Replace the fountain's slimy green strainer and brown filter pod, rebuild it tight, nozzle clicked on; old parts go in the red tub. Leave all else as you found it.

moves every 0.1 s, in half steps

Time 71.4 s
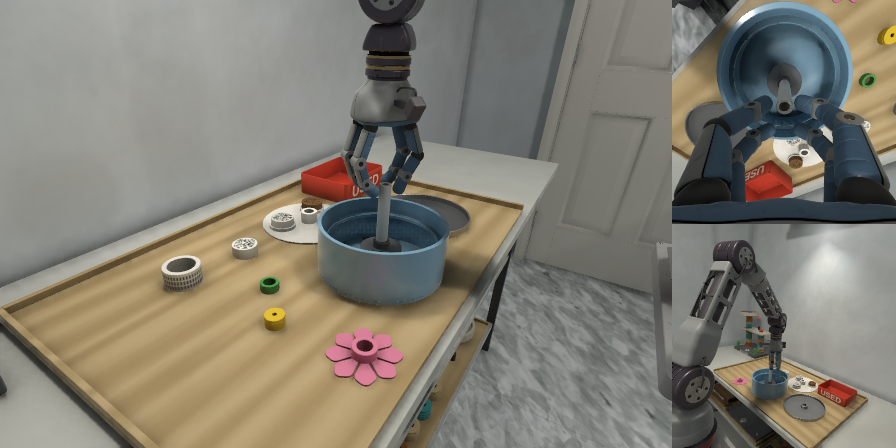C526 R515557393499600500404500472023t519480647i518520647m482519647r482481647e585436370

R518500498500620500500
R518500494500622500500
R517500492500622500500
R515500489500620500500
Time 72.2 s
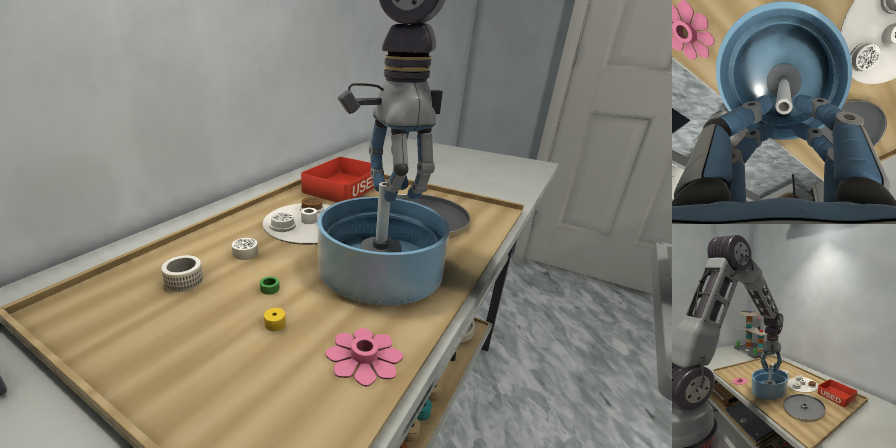C526 R520557390499600500473500596023t519480647i518520647m482519647r482481647e590433368

R496500480500620500500
R494500482500620500500
R491502485500620500500
R487500487500622500500
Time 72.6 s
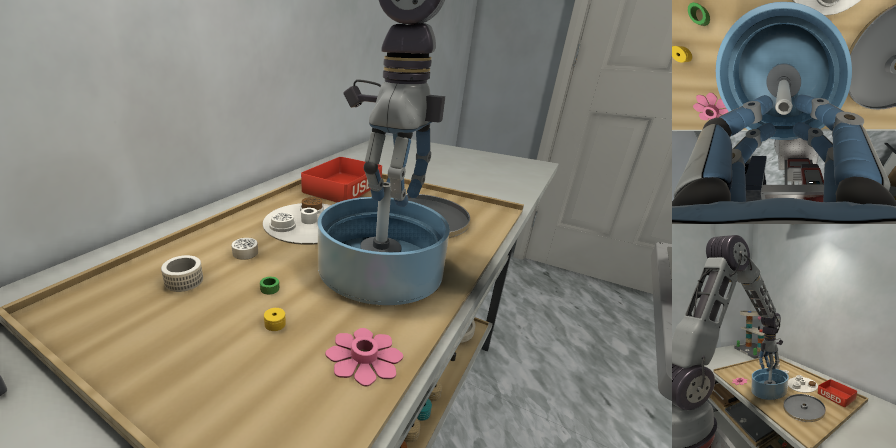C526 R519557386499600500562500578023t519480647i518520647m482519647r482481647e589433366

R483500490500622500500
R483500494500612500500t500503500i500497500m500497500r500503500
R486500497500592500500t500505500i500495500m500495500r500505500
R490500499500566500500t500505500i500495500m500495500r500505500
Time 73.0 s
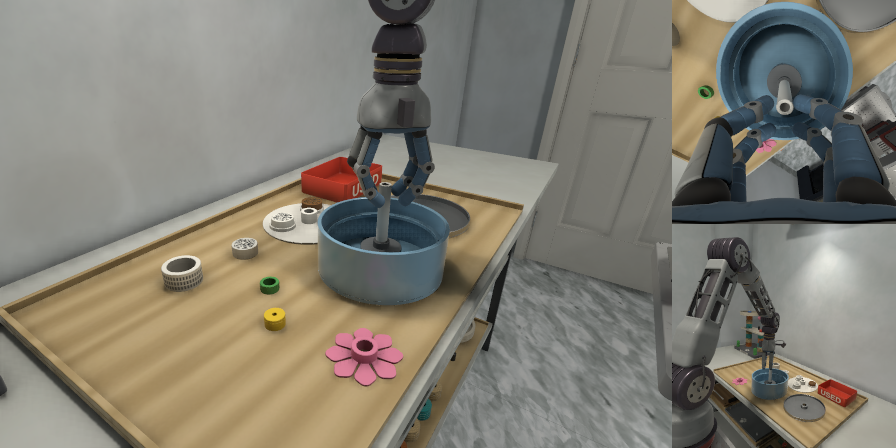C526 R516557385500600500599500513019t519483647i518518647m482517647r482483647e587434366

R496500500500534500500t500505500i500495500m500495500r500505500
Rt500505500i500500499m500495500r500505500
Rt500502499i500496498m500497499r500503499
Rt500507497i500489496m500492496r500508496
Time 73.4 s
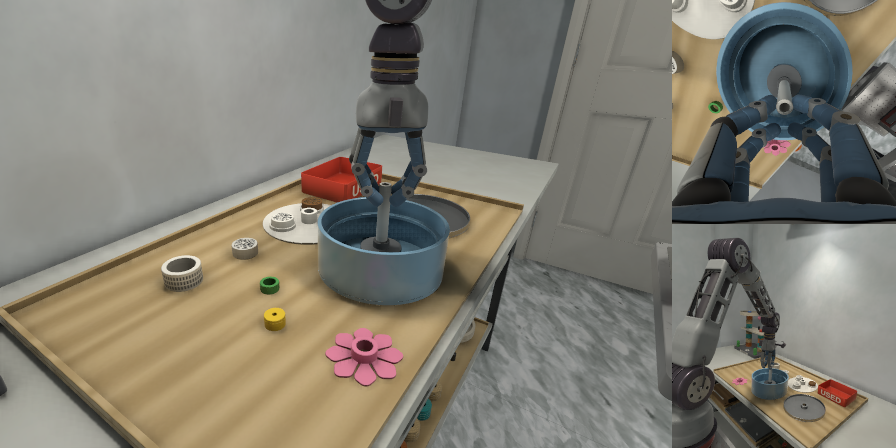C526 R516557385499600500600501498014t519486647i518517647m482512647r482488647e587434366

Rt500511495i500482493m500486493r500514493
Rt500512494i500481492m500486493r500514493
R500500500500498500500t500513494i500481492m500489495r500511495
R500500500500494500500m500489495
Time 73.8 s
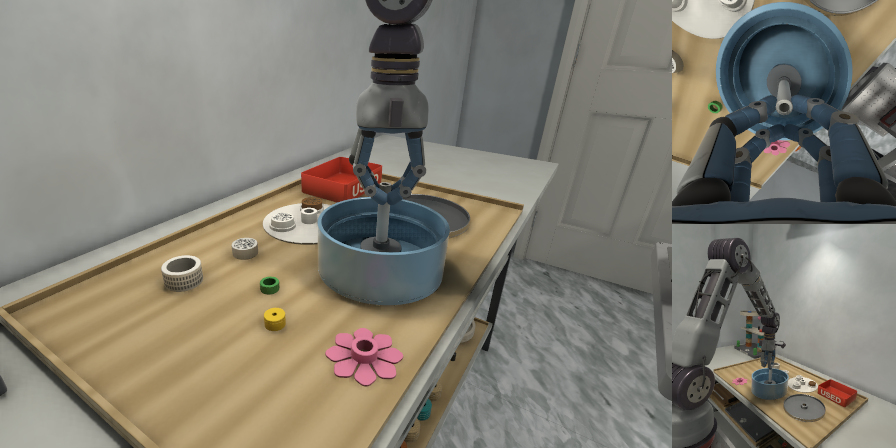C526 R516557385500600500600500499012t519487646i518514646m482506643r482494643e587434366

R502500500500482500500
R506498499500464500500
R510498501500438500500
R515500505500408500500
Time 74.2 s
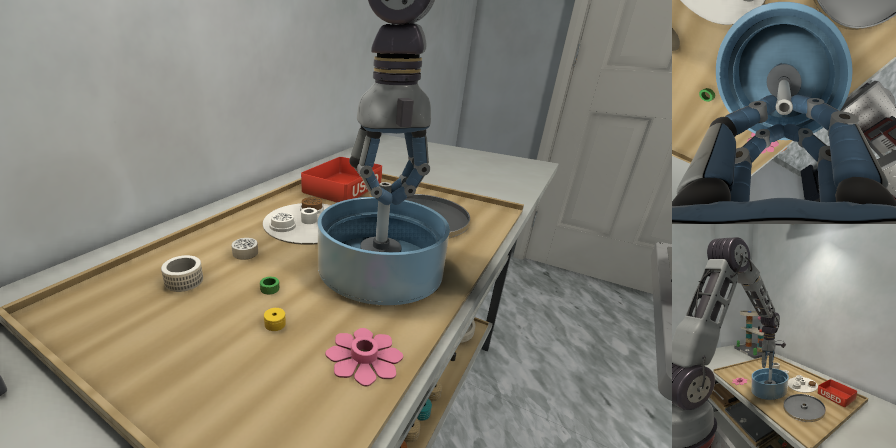C526 R517557385500600500597500523011t519487646i518514646m482505643r482494643e587434366

R515500509500388500500
R515498511500378500500
R513498513500378500500
R509498515500378500500
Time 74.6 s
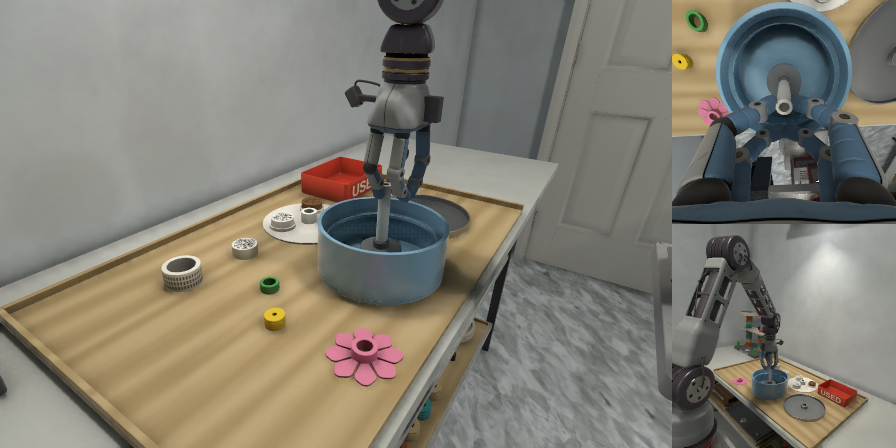C526 R520557386500600500559500581011t519487646i518514646m482505643r482494643e589433366

R506500518498378500500
R502500520498378500500
R498498520500378500500
R494498519500376500500
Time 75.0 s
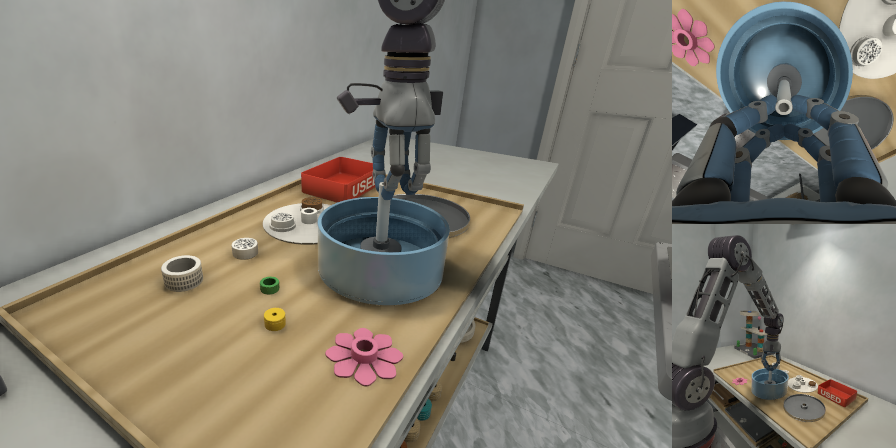C526 R520557390500600500469500595011t519487646i518514646m482505643r482494643e589434368

R489498515500376500500
R487498513500378500500
R485498511500378502500
R483500508498378500500
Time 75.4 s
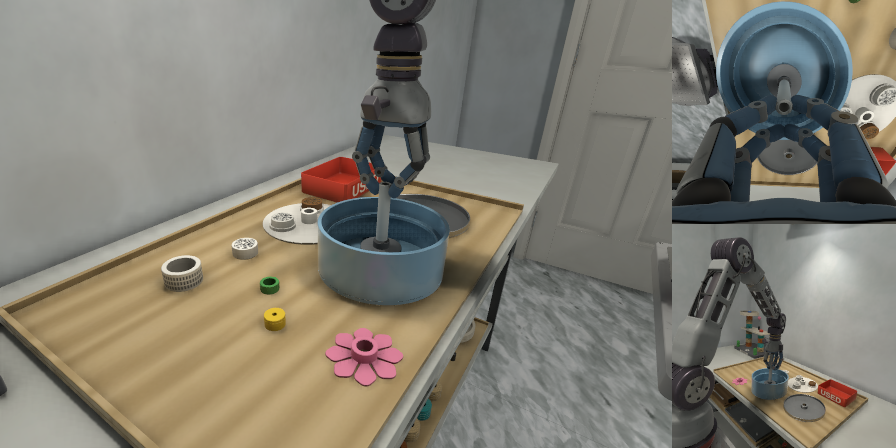C526 R518557393500600500408500539011t519487646i518514646m482505643r482494643e587435369

R480500504498378500500
R480498500500378500500
R482498496500378502500
R483498492500378500500
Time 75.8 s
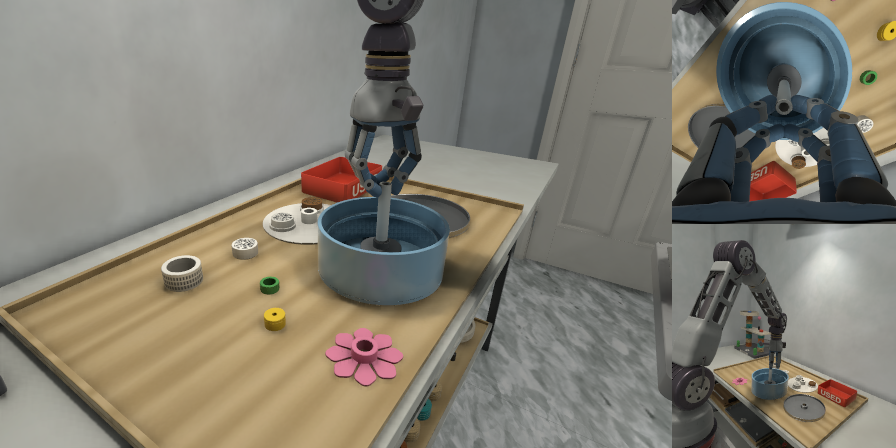C526 R514557393500600500410500456011t519487646i518514646m482505643r482494643e585436370

R485498489500378500500
R489498485500376500500
R490498483498378500500
R494498482498378500500
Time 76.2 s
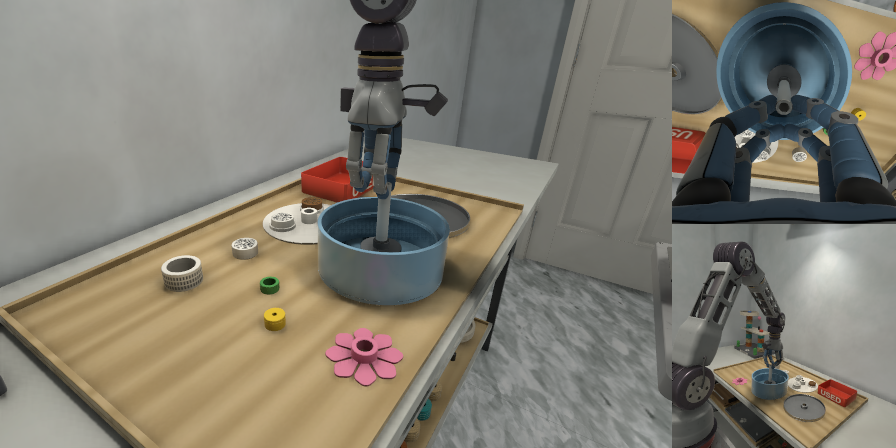C526 R512557390500600500474500403011t519487646i518514646m482505643r482494643e583436369

R498498482500378500500
R502498482500378500500
R506500483500384500500
R509498487498400500500
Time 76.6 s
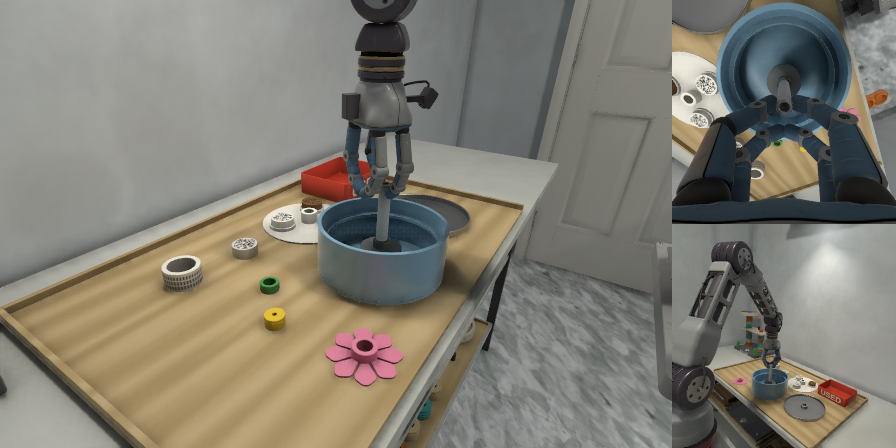C526 R512557387500600500554500416011t519487646i518514646m482505643r482494643e584436367

R507498491500426500500t500507497i500490496m500494497r500506497
R504498496500458500500t500501500i500499500m500499500r500501500
R502498498500482500500t500499500i500501500m500501500r500499500
hold
